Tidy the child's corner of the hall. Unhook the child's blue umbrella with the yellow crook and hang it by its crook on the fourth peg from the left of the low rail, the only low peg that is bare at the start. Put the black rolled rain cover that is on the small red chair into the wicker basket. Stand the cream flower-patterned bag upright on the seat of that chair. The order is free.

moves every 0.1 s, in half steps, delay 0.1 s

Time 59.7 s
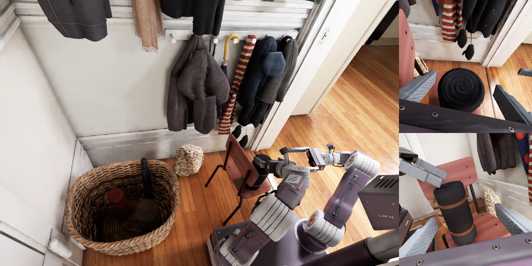C549 R644719403401517499500504600110e682666362 L605706391497568573600500504110e564640296

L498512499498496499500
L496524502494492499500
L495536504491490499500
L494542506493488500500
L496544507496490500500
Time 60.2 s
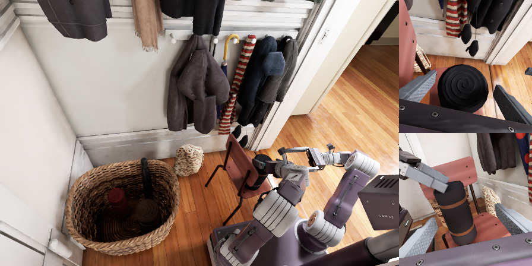C549 R644719403401517499500504600110e682666362 L605711392493571570600500510110e566640299

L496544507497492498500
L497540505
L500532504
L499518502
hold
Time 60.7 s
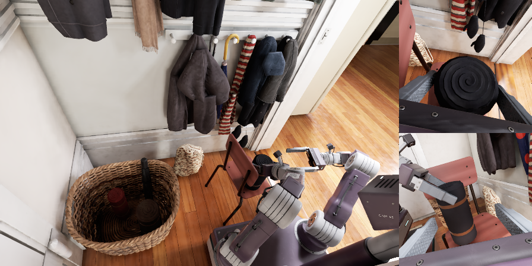C549 R644719403401517499500504600110e682666361 L604721394490573568599500515110e571642305

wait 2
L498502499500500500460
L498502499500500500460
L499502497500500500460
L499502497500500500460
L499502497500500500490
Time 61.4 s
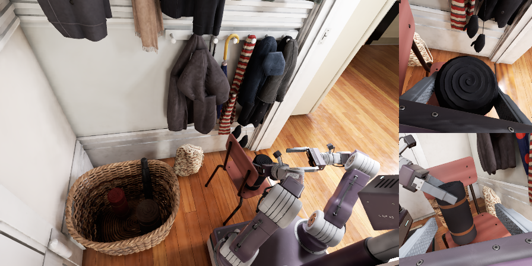C549 R644719403401517499500504600110e682666362 L604721394490573568599500515092e571642305

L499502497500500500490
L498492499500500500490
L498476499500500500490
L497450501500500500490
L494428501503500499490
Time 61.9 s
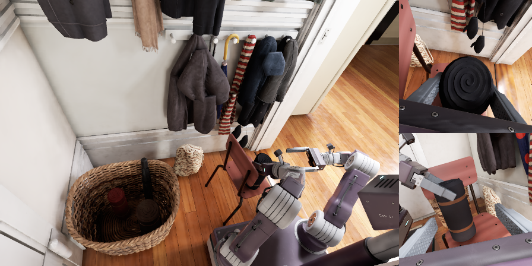C549 R644719403401517499500504600110e682666362 L604718394490573567599500515080e571641304

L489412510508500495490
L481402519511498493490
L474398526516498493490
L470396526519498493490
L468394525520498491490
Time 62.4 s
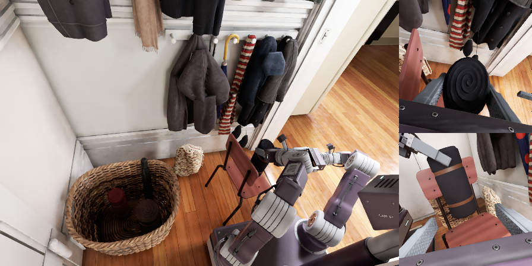C549 R644719403401517499500504600110e682666362 L600693399493568573599494515069e565640298

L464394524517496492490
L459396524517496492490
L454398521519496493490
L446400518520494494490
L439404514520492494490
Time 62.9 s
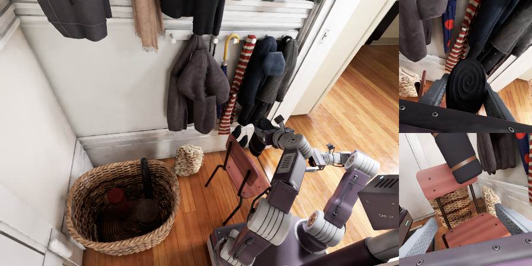C549 R644719403401517499500504600110e682666362 L589665406495557582597485517059e561640294

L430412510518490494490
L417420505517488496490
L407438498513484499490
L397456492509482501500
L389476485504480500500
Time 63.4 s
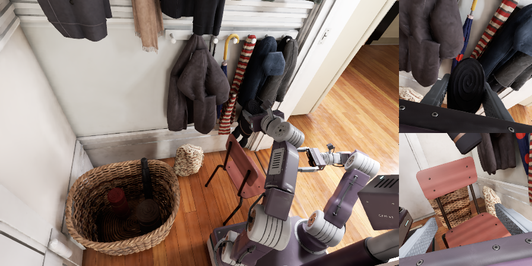C549 R644719403401517499500504600110e682666362 L568645407488546588595479524056e559640290

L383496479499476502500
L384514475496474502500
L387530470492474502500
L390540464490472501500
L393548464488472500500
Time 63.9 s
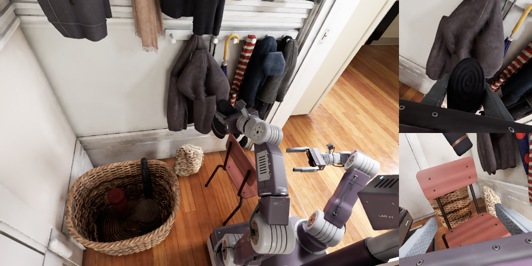C549 R644719403401517499500504600110e682666362 L539646402469548582588481544056e560640286

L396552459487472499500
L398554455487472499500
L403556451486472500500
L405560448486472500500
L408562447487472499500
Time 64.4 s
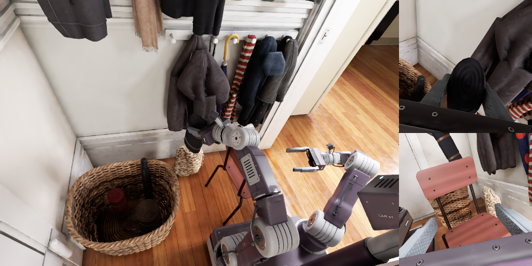C549 R644719403401517499500504600110e682666362 L512659391451557566574488566056e562640286

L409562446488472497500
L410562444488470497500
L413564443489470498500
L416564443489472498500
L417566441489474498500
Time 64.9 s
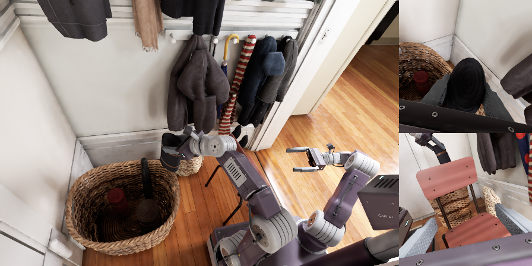C549 R644719403401517499500504600110e682666362 L489675377437564545554494584056e562640289

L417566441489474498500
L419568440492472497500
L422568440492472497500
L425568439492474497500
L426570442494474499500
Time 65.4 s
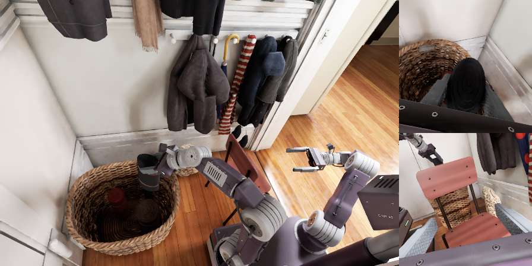C549 R644719403401517499500504600110e682666362 L467691362430568524532500595056e557640296

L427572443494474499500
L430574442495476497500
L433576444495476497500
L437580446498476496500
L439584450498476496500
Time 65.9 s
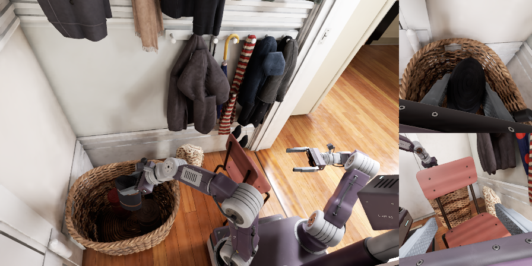C549 R644719403401517499500504600110e682666362 L448710347428570505510504599056e545642304

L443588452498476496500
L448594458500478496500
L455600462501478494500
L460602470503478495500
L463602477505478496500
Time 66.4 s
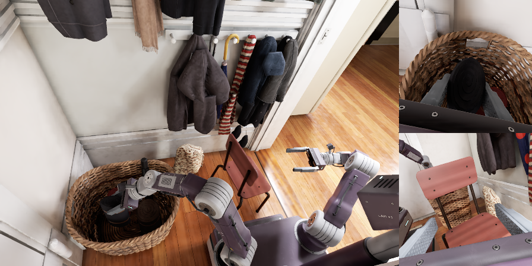C549 R644719403401517499500504600110e682666362 L433734335432572490489503599056e528650312

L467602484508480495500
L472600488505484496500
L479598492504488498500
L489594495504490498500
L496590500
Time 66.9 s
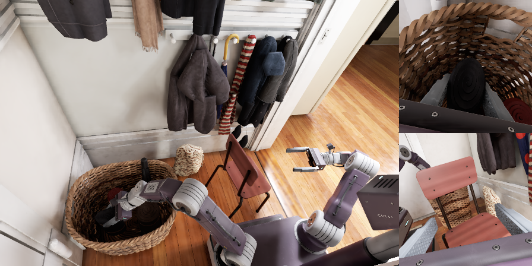C549 R644719403401517499500504600110e682666362 L425759331436575483474499597056e512665318

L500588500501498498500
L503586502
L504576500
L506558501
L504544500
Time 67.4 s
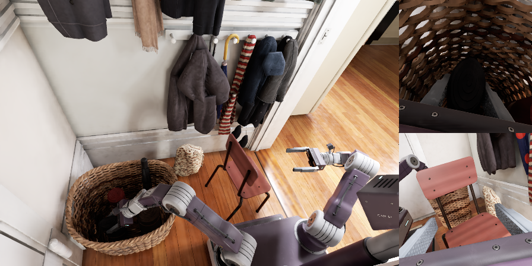C549 R644719403402517499500504600110e682666362 L424780331436575483472498596056e503679323

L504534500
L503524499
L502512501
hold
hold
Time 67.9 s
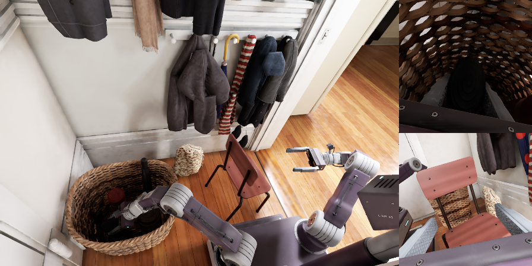C549 R644719403401517499500504600110e682666362 L425785331437576483472498596056e501684324

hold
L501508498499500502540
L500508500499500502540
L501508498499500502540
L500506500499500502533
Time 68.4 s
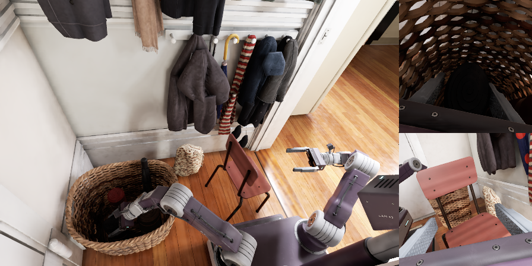C549 R644719403401517499500504600110e682666362 L425786331437576484472498596092e501684323

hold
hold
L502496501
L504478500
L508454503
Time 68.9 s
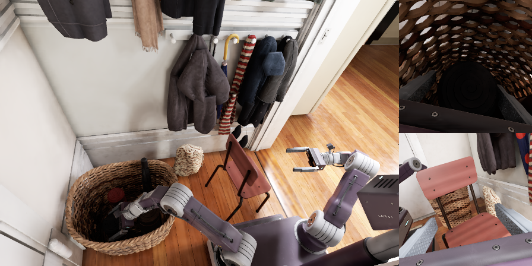C549 R644719403401517499500504600110e682666362 L425785331437576483472498596110e502684324

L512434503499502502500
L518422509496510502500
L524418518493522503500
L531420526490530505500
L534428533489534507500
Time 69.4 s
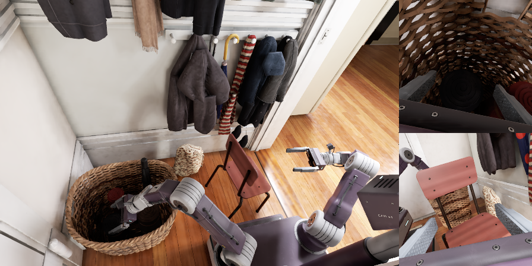C549 R644719403401517499500504600110e682666362 L430765334433573488483501599110e510669321

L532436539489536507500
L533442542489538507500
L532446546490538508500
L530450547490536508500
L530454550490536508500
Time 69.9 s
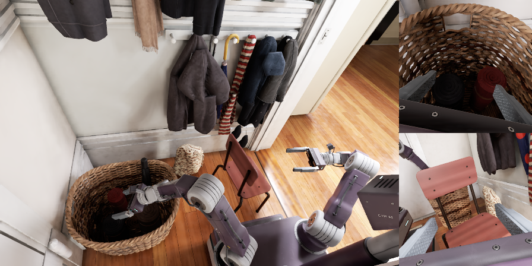C549 R644719403401517499500504600110e682666362 L439748346426567504516511598110e523656318

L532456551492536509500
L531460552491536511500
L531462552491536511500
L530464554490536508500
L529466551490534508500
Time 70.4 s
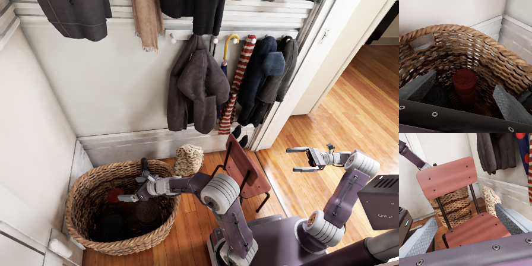C549 R644719403401517499500504600110e682666362 L448736360425562523545523586110e532649315

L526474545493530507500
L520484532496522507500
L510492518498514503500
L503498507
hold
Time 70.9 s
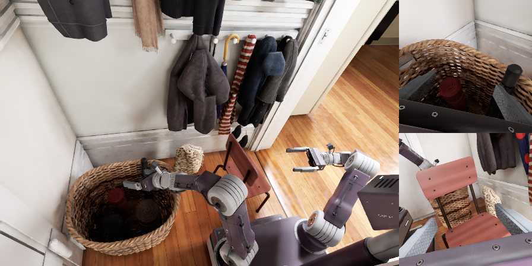C549 R644719403401517499500504600110e682666362 L453730369428560535560531573110e537647313

L499504497
hold
hold
hold
L498508496
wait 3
